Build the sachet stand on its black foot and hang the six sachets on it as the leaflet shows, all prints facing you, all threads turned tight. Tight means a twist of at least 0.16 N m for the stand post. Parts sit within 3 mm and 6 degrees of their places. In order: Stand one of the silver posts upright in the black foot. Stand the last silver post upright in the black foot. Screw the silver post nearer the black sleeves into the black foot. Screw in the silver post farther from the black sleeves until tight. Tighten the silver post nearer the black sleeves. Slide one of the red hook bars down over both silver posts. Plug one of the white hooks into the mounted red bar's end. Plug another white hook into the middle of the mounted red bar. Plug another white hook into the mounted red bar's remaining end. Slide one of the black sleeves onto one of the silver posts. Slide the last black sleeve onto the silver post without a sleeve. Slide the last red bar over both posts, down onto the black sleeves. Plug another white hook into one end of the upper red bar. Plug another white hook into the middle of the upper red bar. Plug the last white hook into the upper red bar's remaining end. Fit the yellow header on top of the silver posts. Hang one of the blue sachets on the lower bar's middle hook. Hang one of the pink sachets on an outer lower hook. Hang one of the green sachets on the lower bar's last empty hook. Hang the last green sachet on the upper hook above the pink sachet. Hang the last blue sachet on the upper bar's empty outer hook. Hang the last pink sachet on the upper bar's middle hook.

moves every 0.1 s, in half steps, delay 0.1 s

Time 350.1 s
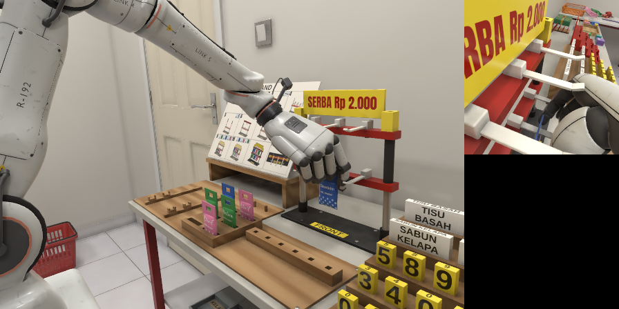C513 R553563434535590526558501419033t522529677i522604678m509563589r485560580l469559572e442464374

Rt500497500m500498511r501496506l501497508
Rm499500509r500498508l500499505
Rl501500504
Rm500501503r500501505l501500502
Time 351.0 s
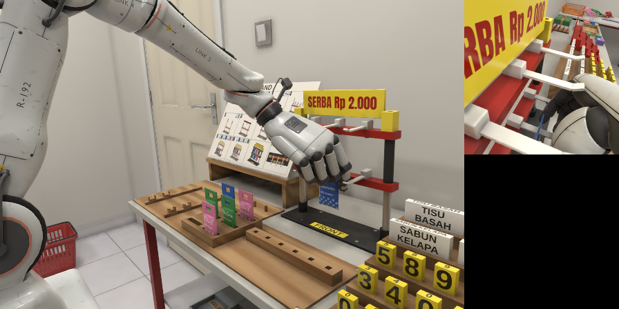C513 R553563434535590526558501419038t522525677i522607678m509562605r486557593l469556583e442464374

R461488473
R441480464
R421478465
R407482475
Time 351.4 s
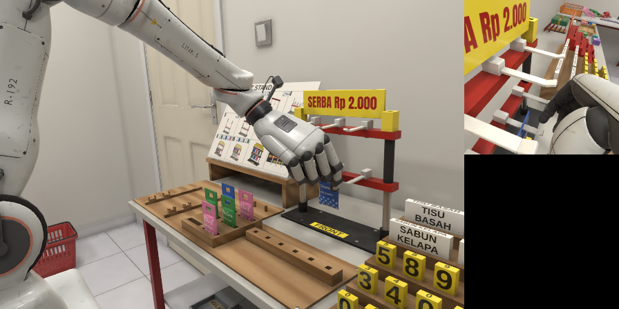C513 R545561429535590526558501419038t522525677i522607678m509562605r486556593l470555584e435461368

R399488488
R396492496
R394494500
R392494504500500502500
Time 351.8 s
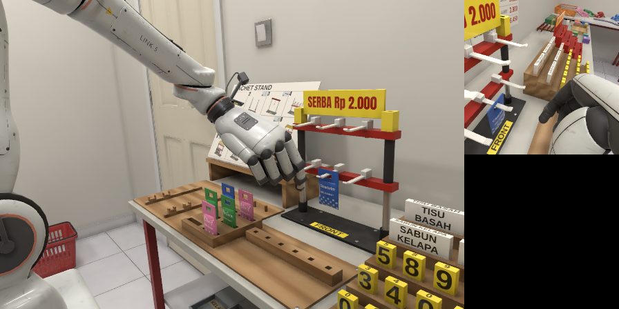C513 R524558426536589527558501419038t522525677i522607678m509562605r486556593l470555584e423457358

R392494504
R392494504500500502500
R392494504
R392494504
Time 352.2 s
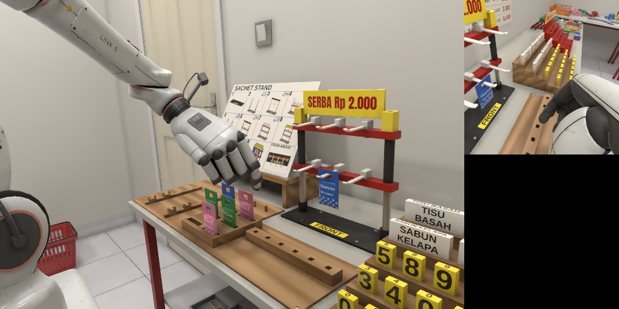C513 R501556426537589527558500418038t522525677i522607678m509562605r486556593l470555584e417457349

R406502504
R424516503
R450532502500498502500
R476546503
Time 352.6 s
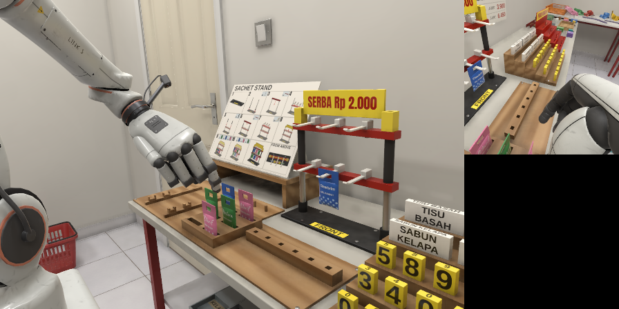C513 R480557427537589527558500418038t522525677i522607678m509562605r486556593l470555584e416457344

R492546502
R500534500
R500520498
hold
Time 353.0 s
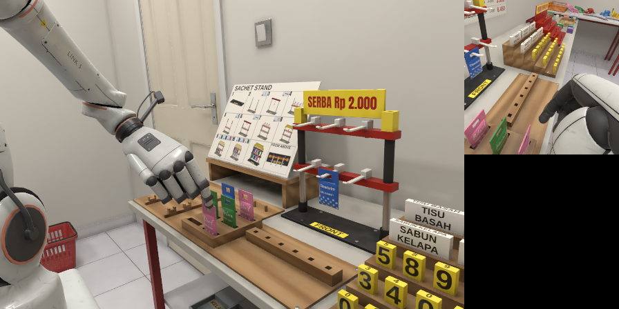C513 R477566428537589527558500419038t522525677i522607678m509562605r486556593l470555584e417457349

hold
hold
hold
hold
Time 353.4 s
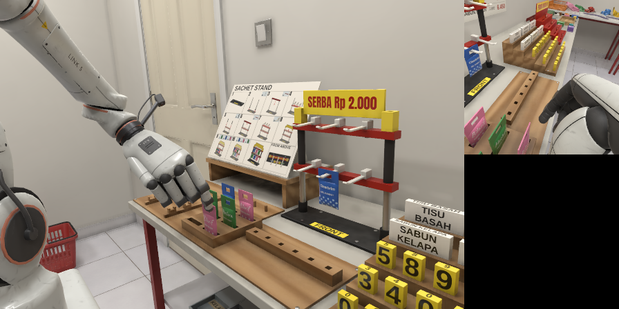C513 R477567428536589527558501419038t522525677i522607678m509562605r486556593l470555584e417457349

R502498500
hold
R502500500
hold
hold
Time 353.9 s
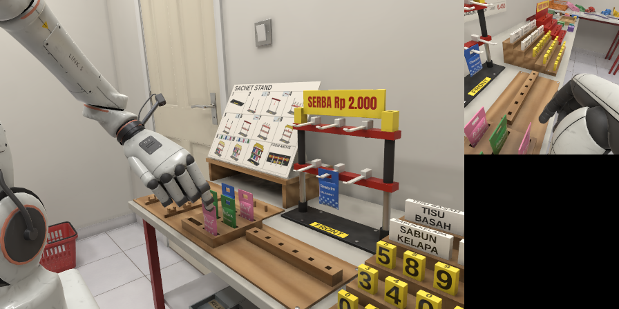C513 R477567428536589527558501419038t522525677i522607678m509562605r486556593l470555584e417457349

R502510498
R504522500502500502500
R508534502
R510538504502500500500
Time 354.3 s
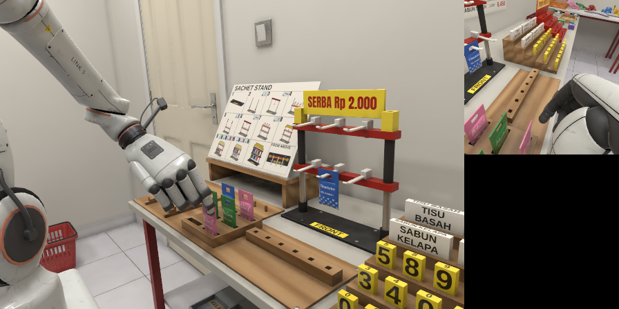C513 R478571428536589528558502419038t522525677i522607678m509562605r486556593l470555584e417457351

R514534505
R516524507
R514514507
R510508506
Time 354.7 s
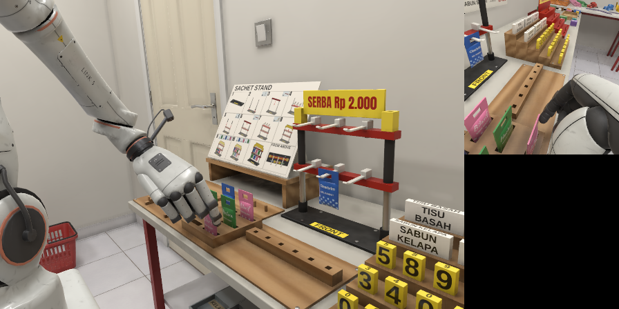C513 R481578430536589528558502419038t522525677i522607678m509562605r486556593l470555584e419457358

hold
hold
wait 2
Rt500503500i500497500
Rt500506500i500495500
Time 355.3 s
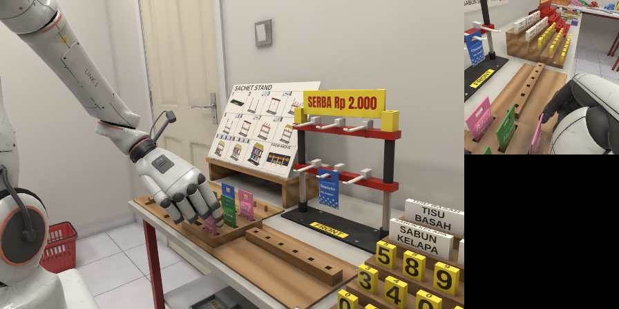C513 R482578431536589528558502419038t522525677i522607678m509562605r486556593l470555584e419457359

Ri500495500
Rt500505500i500495500
Rt500501500i500497500
Rt500505499i500494499m500500498r500501498l500500498
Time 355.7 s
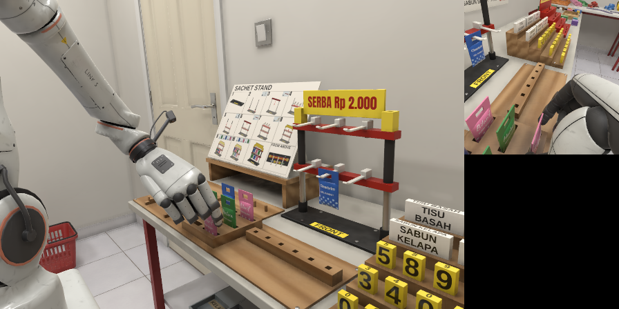C513 R482578431536589528558502419032t521530677i522603679m509562605r486556593l470555584e419457359

Rt500509498i500491498m500500495r500500496l501500496
Rt501510498i501490498r500500496l501501496
Rt501510498i501490498m500500495r500500496l501501496
Rm500500496r500500496l501501496
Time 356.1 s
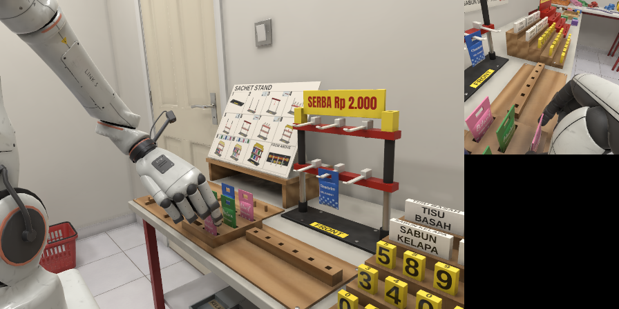C513 R482578431536589528558502419029t522531676i522602678m509562600r486557589l470556580e419457359

R500498500m500500496r500501496
R500490500m500500496r500501496l500501497
R500478498t500508499m500500496r500501496l500501497
R500456498m500500496r500501496l500501497
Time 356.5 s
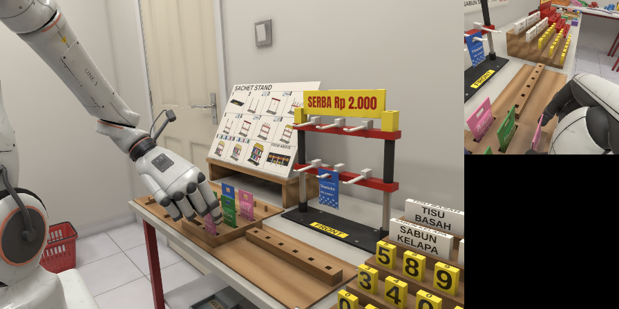C513 R482577431536589528559502419027t522532676i522600678m509562595r486557584l470557576e419457359

R502436500i501491499m500501496l500501497
R506416498t501508499r499502498
R514408495m500502498l500501499
R534414493
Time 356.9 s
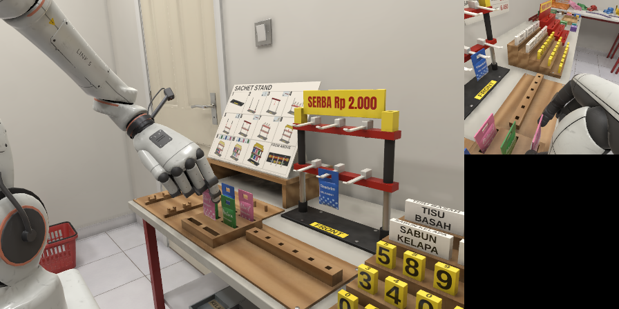C513 R482562431536589528559502419028t521533676i522600678m509563590r486559580l469559573e417457350

R556434488r500502499
R579462481
R595484474
R605498472
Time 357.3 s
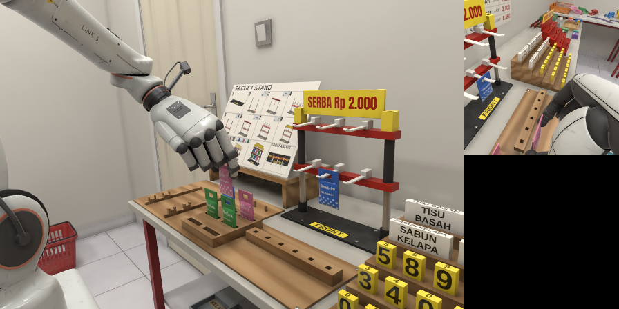C513 R496550428535589528559503419028t522533676i522600678m509564589r486561580l469559572e415457344

R607502472
R609504470498502498500
R605506470
R605510470
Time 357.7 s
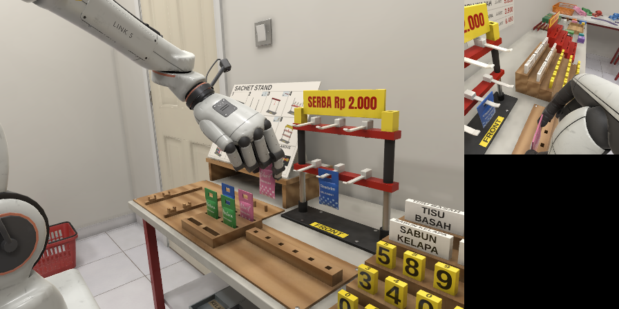C513 R519551422534590527558503419028t522533676i522599678m509564589r486561580l469559572e417457349

R605514466
R599524462
R589532461
R577534469
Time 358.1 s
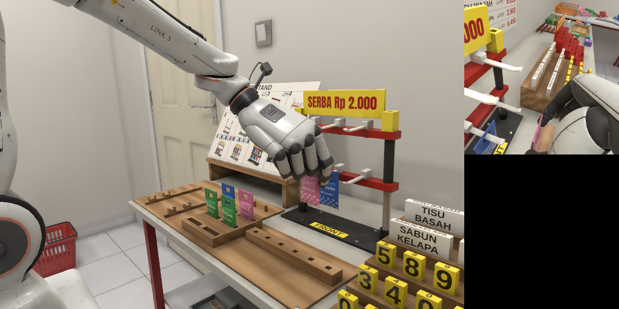C513 R540555415534590527558502419028t522533676i522599678m509564589r486561580l469559572e425457356

R561532482
R542524494
R524514501
R510504502
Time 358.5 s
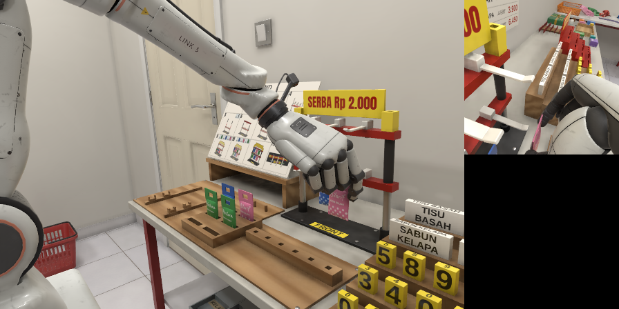C513 R552561412534590527558502419028t522533676i522599678m509564589r486561580l469559572e433459362

R502502500
hold
hold
hold
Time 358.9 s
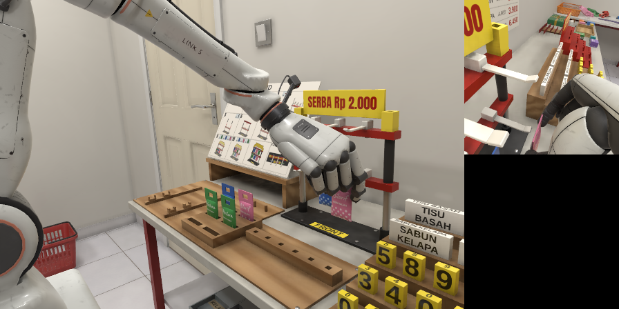C513 R553562412535590527558501419028t522533676i522599678m509564589r486561580l469559572e435460363

hold
hold
R498496498
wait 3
R502500502
R506500506500498500500
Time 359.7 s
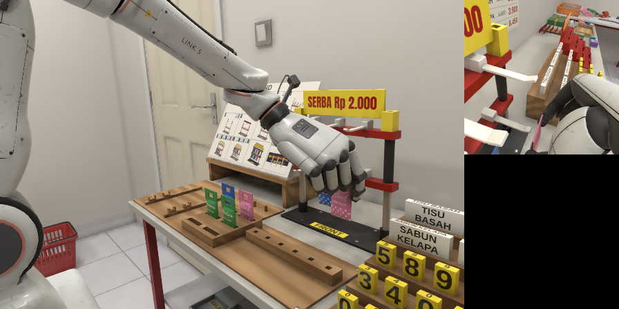C513 R553562412536590527558501419028t522533676i522599678m509564589r486561580l469559572e435459362

R512502512
R519504513
R521506515502500500500
R519506513
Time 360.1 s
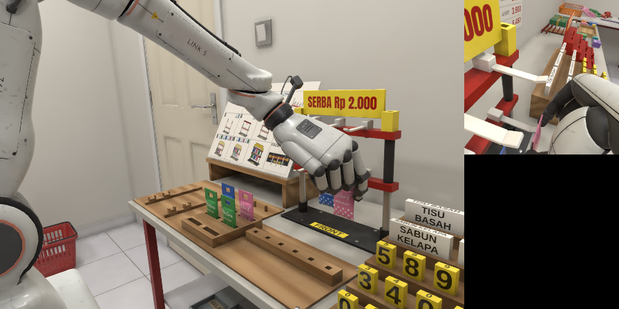C513 R556562414535590527559501419028t522533676i522599678m509564589r486561580l469559572e437460365

R514504509
R508502506
hold
hold
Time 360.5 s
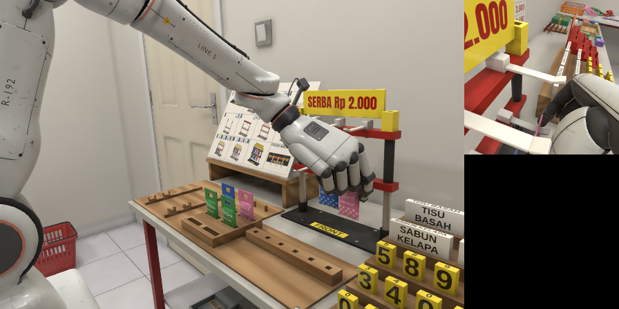C513 R559564417535590528559502419028t522533676i522599678m509564589r486561580l469559572e441462367

hold
Rt500504499i500496499
Rt501500500i500499500
Rt500499500i500501500
Rt500499500i500502500
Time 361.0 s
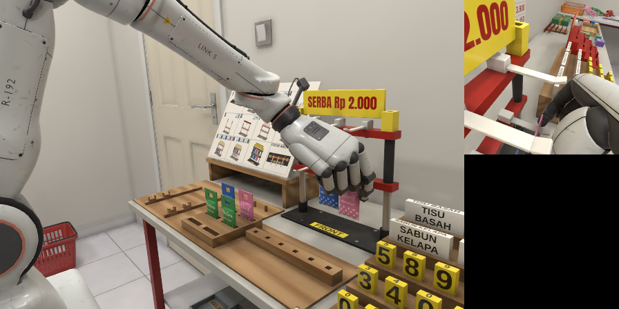C513 R559564417535589528559502419030t522531676i522600678m509564589r486561580l469559572e440462367

Rt500498500i501502500
Rt500498500i500502500
Rt500494500i500505500m500499506r500499502l501498504
Rt500496500m500499508r500497509l500498504
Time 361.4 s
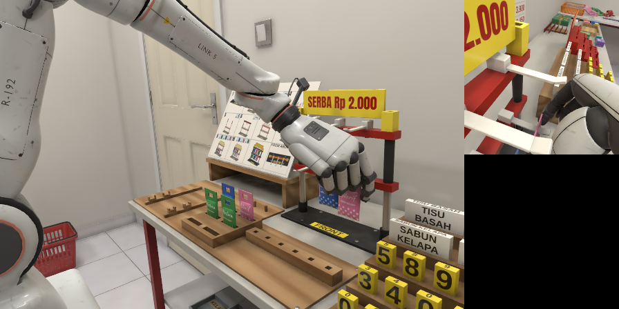C513 R559564417535589528559502419034t522529676i522604678m509564590r486561580l469559572e440462367

Rm500500508r500499507l501498508
Rm500500508r500499504l501498506
Rm500499507r500500503l500500504
Rm500499505l500500503
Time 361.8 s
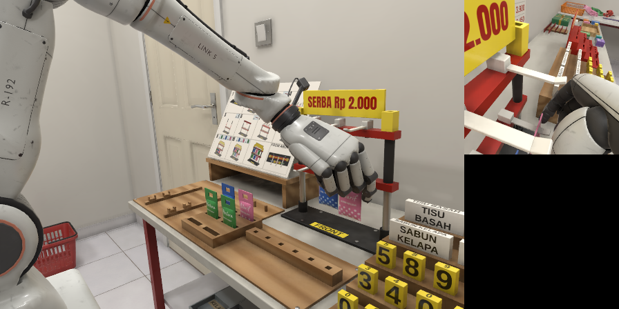C513 R559564417535589528559502419038t522526676i522607678m509563601r486558588l470556581e440462367

Rm500499503r500500503
Rr500500503l501500502
Rl501499502
Rr500499502
